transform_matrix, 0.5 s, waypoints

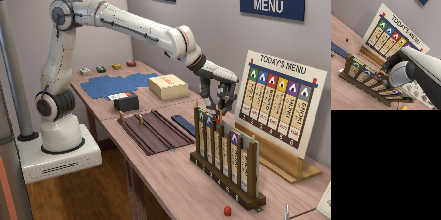R 540 -390 250, 3 -1 -100, 100 6 3, 5, tips 22 53 176, 34 80 178, 8 78 178, -14 61 80, -31 59 72. Base. Camera -73 -1465 732, 34 87 -36, 92 -39 -8
matrix: -0.062 0.998 0.028 0.540 0.998 0.063 -0.011 -0.390 -0.013 0.027 -1.000 0.250; gripper: 0.005; thumb: 0.022 0.053 0.176; index: 0.034 0.080 0.178; middle: 0.008 0.078 0.178; ring: -0.014 0.061 0.080; little: -0.031 0.059 0.072
base: 0.000 0.000 0.000

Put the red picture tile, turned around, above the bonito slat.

matrix: -0.052 0.998 0.021 0.540 0.999 0.053 -0.006 -0.390 -0.007 0.020 -1.000 0.234; gripper: 0.000; thumb: 0.023 0.068 0.172; index: 0.032 0.073 0.176; middle: 0.008 0.071 0.174; ring: -0.015 0.060 0.080; little: -0.030 0.059 0.073
base: -0.001 0.000 0.000
